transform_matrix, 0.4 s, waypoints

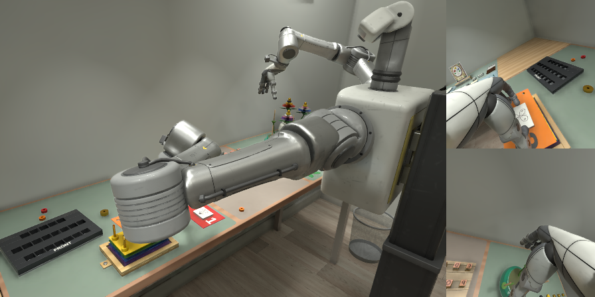R 602 -304 318, 0 0 -100, 87 -49 0, 104, tips 9 -10 133, 25 112 135, 7 113 135, -11 113 131. L 451 456 109, 16 -2 -99, -6 -100 1, 30, tips 14 -18 123, 17 -80 123, 7 -49 68, -11 -47 60. Base. Camera -161 834 569, 62 -70 -36, -73 -68 5
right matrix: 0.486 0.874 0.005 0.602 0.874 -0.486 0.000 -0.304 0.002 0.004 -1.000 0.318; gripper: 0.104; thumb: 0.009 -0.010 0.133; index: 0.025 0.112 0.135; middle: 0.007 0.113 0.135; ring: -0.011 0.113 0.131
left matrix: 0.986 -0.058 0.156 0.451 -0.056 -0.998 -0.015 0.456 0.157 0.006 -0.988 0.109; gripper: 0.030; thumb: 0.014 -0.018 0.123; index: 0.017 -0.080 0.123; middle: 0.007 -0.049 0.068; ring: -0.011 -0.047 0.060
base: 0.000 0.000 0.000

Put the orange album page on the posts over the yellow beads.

right matrix: 0.481 0.877 0.005 0.602 0.877 -0.481 0.004 -0.304 0.005 0.002 -1.000 0.318
left matrix: 0.980 -0.051 0.191 0.451 -0.048 -0.999 -0.023 0.467 0.192 0.013 -0.981 0.104; gripper: 0.014; thumb: 0.014 -0.028 0.121; index: 0.018 -0.071 0.121; ring: -0.011 -0.046 0.061
base: 0.000 0.000 -0.001
